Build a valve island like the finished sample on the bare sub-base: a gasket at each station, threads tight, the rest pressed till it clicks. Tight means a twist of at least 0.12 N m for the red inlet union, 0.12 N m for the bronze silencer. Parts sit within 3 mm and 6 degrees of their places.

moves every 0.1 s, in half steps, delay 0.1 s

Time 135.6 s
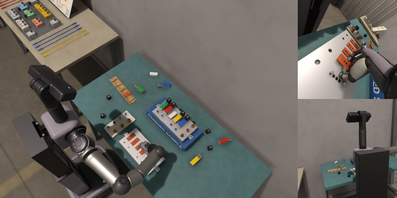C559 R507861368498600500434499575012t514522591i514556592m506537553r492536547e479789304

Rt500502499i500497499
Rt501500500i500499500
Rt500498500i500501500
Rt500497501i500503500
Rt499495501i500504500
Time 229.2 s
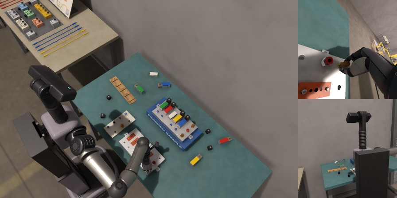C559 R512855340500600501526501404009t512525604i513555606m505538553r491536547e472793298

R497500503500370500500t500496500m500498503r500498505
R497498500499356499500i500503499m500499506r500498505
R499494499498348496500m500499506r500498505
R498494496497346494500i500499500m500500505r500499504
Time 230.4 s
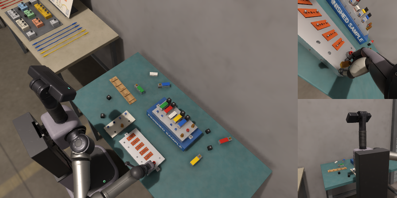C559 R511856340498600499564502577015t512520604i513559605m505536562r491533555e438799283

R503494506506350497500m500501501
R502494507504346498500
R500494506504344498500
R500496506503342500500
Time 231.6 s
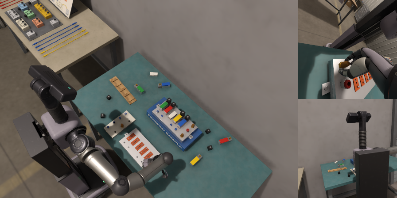C559 R512856340501600500401501490015t512520604i513559605m505536562r491533555e480788305

hold
R499498501500478500500
hold
hold
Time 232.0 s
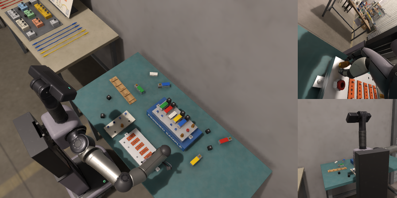C559 R512855340500600500407500463015t512520604i513559605m505536562r491533555e481787307

hold
Rt500501500i500499500
Rt500504500i500496500
hold
Rt500504500i500496500
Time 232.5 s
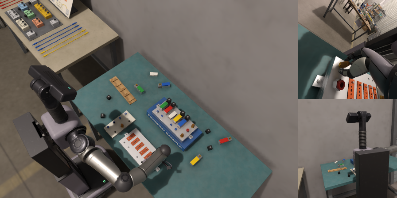C559 R512855340500600500407500462014t512521604i513558605m505536562r491533555e481787307

Rt500503500i500495500
Rt500503500
Rt500503500i500497500
Rt500499500
Rt501506498i501492497m500500499
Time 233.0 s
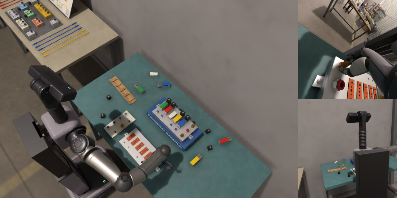C559 R512855340500600500407500462006t512526604i513553605m505536562r491533555e481787307

Rt501513496i502485495m500500497r500500498
Rt502518494i503481493
R499498501500516500500m500500497r500500497
R499498501500540500500m500500497
R499498501500578500500r500500498
R499498501500612500500m500500497r500500498
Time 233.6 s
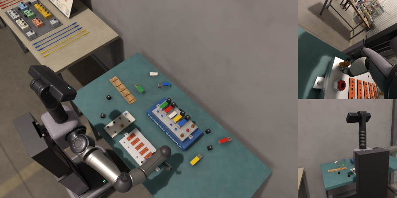C559 R512855340500600500403500477005t512527604i513552605m505536558r491534552e480788306

R500500500500636500500t503516495i503484494r500500498
R500500500500650500500t502510497i502489497m500500497r500500498
R500500500501656501500i502490497r500501498
R499498501501658501500t503512496i502487495m500500498r500501498
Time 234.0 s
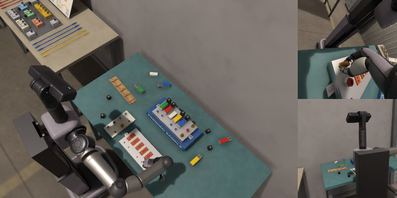C559 R512856340501600500408501539005t512527604i513552605m505536555r491534550e475790300

R499500501501658501500t503514496i502485495m500501498
R499500501501658501500t503516495i502484494r500501499e377542435
R499500501501658501500t503517494i502483493r500501499
R497498500501658501500t504517494
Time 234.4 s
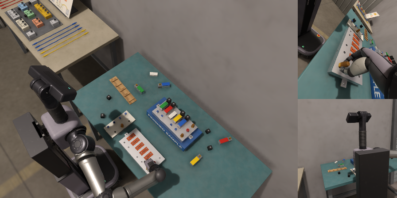C559 R512856340500600499466501594006t512526604i513551605m505537553r491535548e460797290

R499498501500654500500i503484494r500501499
R499498501501646499500
R497498500501638499500e420490482
R496500502501630499500e435498487
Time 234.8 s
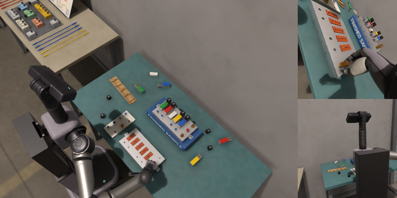C559 R512856340499600499551502586005t512527604i514552605m505537553r491536547e440798283

R497500503501628499500
R496500504500630497500
R496500504500636497500
R499498504498642496500
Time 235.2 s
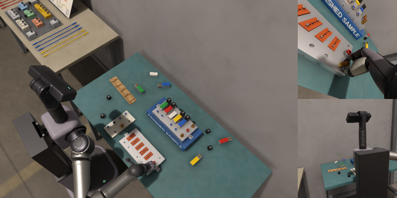C559 R512856340498600500590502543005t511528604i514552605m505537553r491536547e435799283

R499498504498650496500
R500498503498656496500
R502498504497658497500
R500500503497660497500t506515495
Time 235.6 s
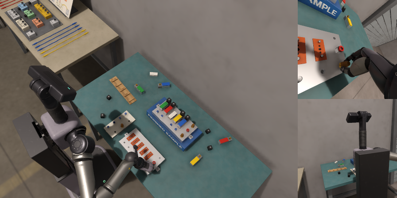C559 R512856340498600502591503459005t511528603i513553605m505537553r491536547e448804286

R500498503494658497500
R499498501493644499500
R499496501492622500500
R501496501492588500500
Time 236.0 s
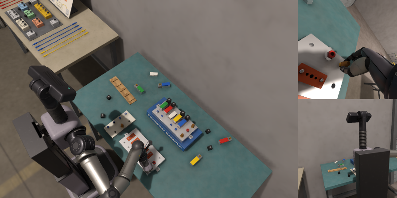C559 R512856340500600502537502407005t512528604i513553605m505537553r491536547e470794296

R501496501494554500500
hold
hold
hold
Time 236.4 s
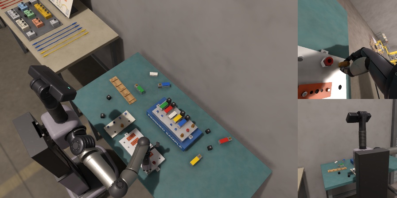C559 R512856340500600500514500401005t512527604i514552605m505537553r491536547e475789301

hold
R500498503500498500500t505515495
R501498501500492500500t503507498i501492498
R501498501500484500500t500499500i500501500
R501498501500464500500t500498500i500502500
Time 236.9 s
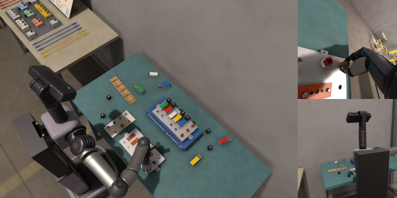C559 R512856340500600501515501401006t513527604i514553606m505537553r491536547e475790300

R500500503500442500500t500498500i500503500
R499500504500408500500t500497500i500503500e422572448
R497500503500380500500t500496500i500504500m500499503r500499502
R497498503500360497500t500496500m500500505r500499504
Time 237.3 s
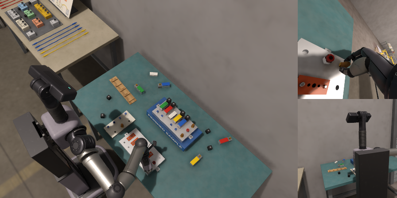C559 R512856340499600501545502411011t512524604i513556606m505537553r491536547e466798294

R497496500498350496500i499502500m500500506r500500505
R498496496497346494500m500500505r500499505
R498494496497344494500m500500505r500499504
R498496496498342496500m500499503r500499503
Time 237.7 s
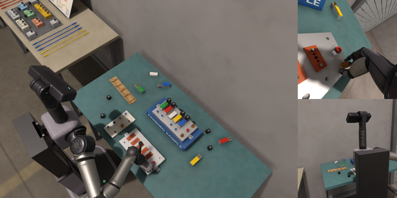C559 R512856341498600502594503467015t512521604i513559606m505537559r491535552e443806286

R500496497501344496500m500500502r500499502
R503496497501352496500m500500501
R504494498503364494500
R507496501504370496500m500500502
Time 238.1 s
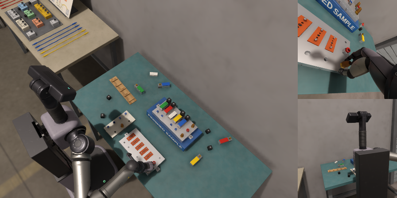C559 R511856340497600499589503546015t512521604i513559606m505536561r491534555e435799283

R507494504504370496500
R506496503504366496500
R503496506506356497500m500501501
R500496506504350498500
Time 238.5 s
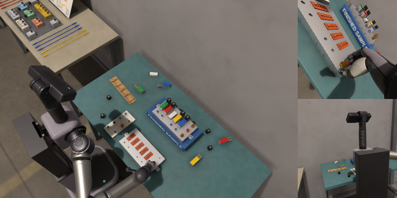C559 R512856339499600498541502591015t512521604i513559606m505536563r491534555e443797284

R500494506504344498500
R500494506503344500500
R502496504503342500500
R502496504503342500500
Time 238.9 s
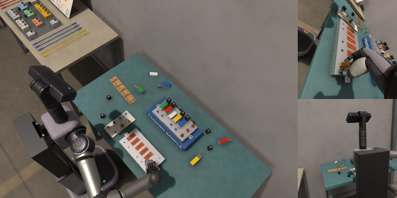C559 R512856340500600499473501596015t512521604i513559606m505537563r491534555e456796288

R500496503500342500500
R500496503500344500500
R499498501500344500500
R499498501499350501500
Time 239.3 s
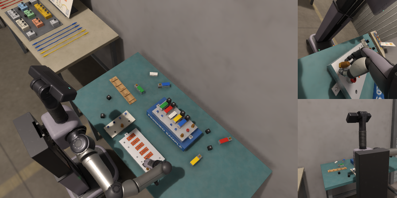C559 R512856340501600500407501536015t512521604i513559606m505537563r491534555e475790301

R499498501499370501500
R499498501499398501500
R499498501500436500500
hold
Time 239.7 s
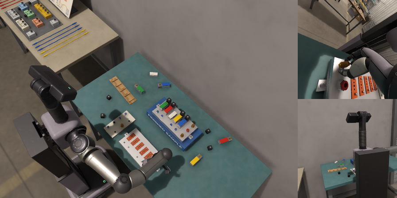C559 R512856340500600500403500476015t512521604i513559606m505537563r491534555e480788306

hold
hold
hold
hold
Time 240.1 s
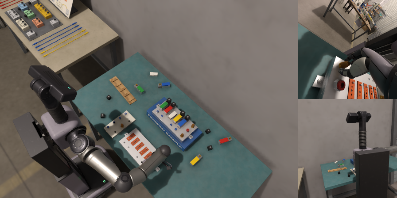C559 R512856340500600500407500462015t512521604i513559606m505537563r491534555e481788306

Rt500504501i500494500
hold
Ri500493499
Rt501506500i501493500m500500499
Rt500506500i500498500
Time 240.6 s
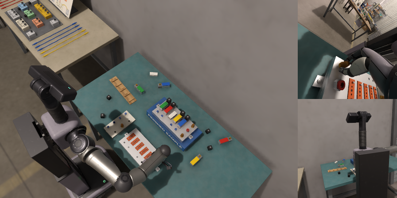C559 R512856340500600500407500462009t512524605i513554606m505537563r491534555e481788306

Rt500506500
Rt500506498i501493498
Rt501513495i502485495m500500498r500501498
Rt502519492i504479491m500500497r500500497
hold
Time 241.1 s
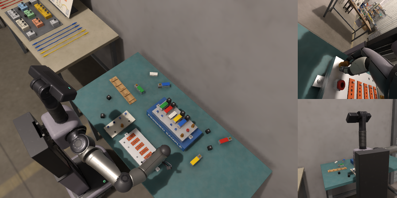C559 R512856340500600500407500462006t512527605i513552606m506537561r491534554e481788306

R499498501500506500500t502519493i504479492m500500497r500500498
R500498500500528500500i502480492m500500497r500500498
R500498500500556500500r500500498
R499498501500590500500
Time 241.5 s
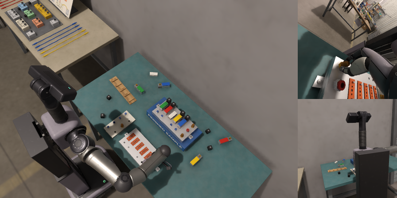C559 R512856340500600500405500468005t512527604i513552606m506537558r491534551e480788306

R499498501500616500500m500500498r500501498
R499498501500634500500
R499498501500642500500
R499498501501646501500t504519493m500500498r500501498
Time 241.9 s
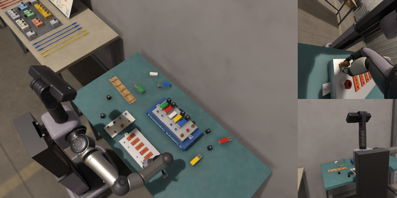C559 R512856340501600500403501526005t511527604i513552606m506537556r491535549e474791300

R499498501501646501500
R499498501501646501500
R499498501501646501500m500501498r500501499
R499498501501646501500e384528447
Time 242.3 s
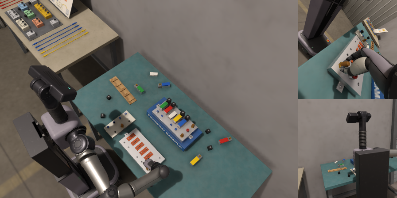C559 R512856340501600500448501585005t512527605i513551606m506537554r491536547e460796290

R499498501501646501500
R499498501501646501500
R499498501501644501500
R499498501501638499500e420478479
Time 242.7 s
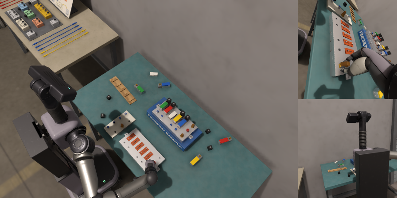C559 R512856340500600499521501598006t512527604i513551606m506538552r491536547e444798284

R499498501501630499500e437490487
R497500503501626499500
R497500503501624499500t505519493
R497500503501628499500e492542506
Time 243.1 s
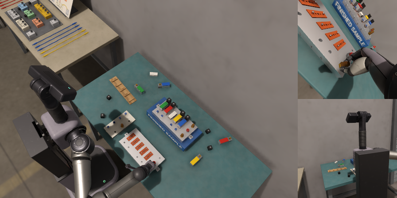C559 R512856340499600499579501562005t511527604i513552606m506538552r491536547e436797283

R500498503500636497500
R500498503500632497500
R500498503498618496500
R500498503498588496500
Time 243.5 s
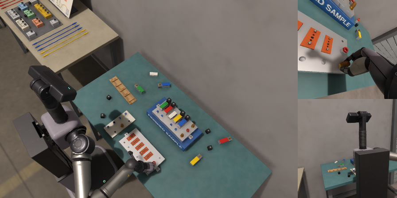C559 R512856340498600501600502500005t512528604i513552606m506538552r491536547e440804284

R500498503497556497500
hold
hold
hold
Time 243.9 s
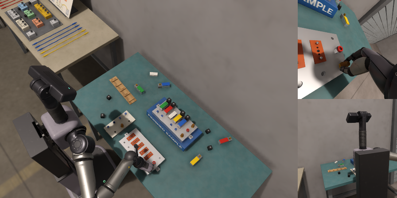C559 R512856340500600501595500470005t512527604i513552606m506538552r491536547e444804285

hold
R500498503
R500498503497496500500t503510497i501490497
R500498503497490500500t500501500i500499500
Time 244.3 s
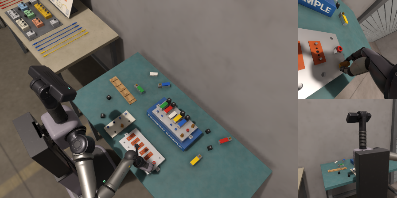C559 R512856340500600501595500468005t512527604i513552606m506538552r491536547e445804286

R500498503499480501500t500498500i500502500
R499498501499472501500t500498500i500503500
R499500501499464501500t500497500i500503500
R500500500500460500500t501494500i500505500m500500502r500499502
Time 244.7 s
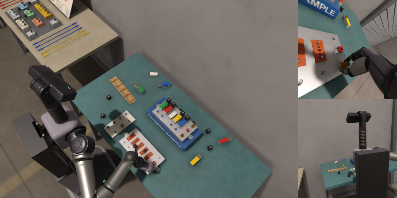C559 R512856340500600501598500480010t511524605i513555606m506538552r491536547e442804285

R500502500499466499500t501495500m500499505r500499504
R500504500500476500500r500499504
R499506501m500500505r500499505
R500504503m500500505r500499504
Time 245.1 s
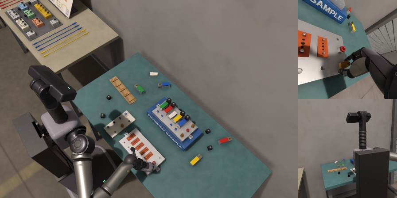C559 R512856340500600500600500494016t512520605i513559606m506537557r491535551e439804284

Rr500499504
Rm499500502
Ri500499499m499500501
Rm500500501
Rm500499502
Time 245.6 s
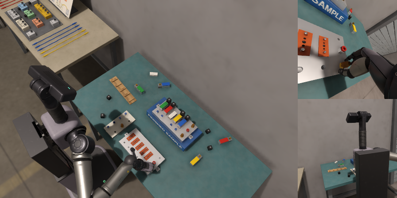C559 R512857340500600500600500495015t512520605i513558605m505537562r491534555e439803284

hold
Rm500499502
Rm500500502
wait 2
R501502501t500506500i499497500m500500501
R503504503
Ri500497500
Rt500505500i500496500m500501500
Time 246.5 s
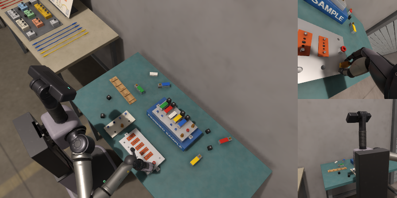C559 R512857340500600500600500495010t512524605i512556605m505536562r491534555e439803284

Rt501500500i500496500m500501501
R500502503500504500500t500500499i500496500
R500502503500522500500i500496500
R500502503500544500500t501509498i501494499m500500501
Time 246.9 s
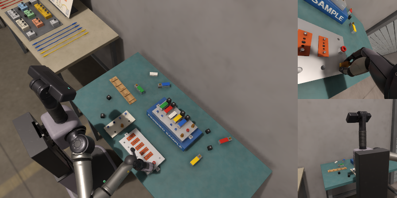C559 R512857340500600500600500495008t513524605i513553605m505536561r491534555e439803284

R500502503500562500500t502522493i503482493m500500499r500500498
R500502503500572500500t504533485i506472485m500500497
R500502503497580500500t505534483i507470483r500500498
R500502503497586500500t505534483m500500497r500500498
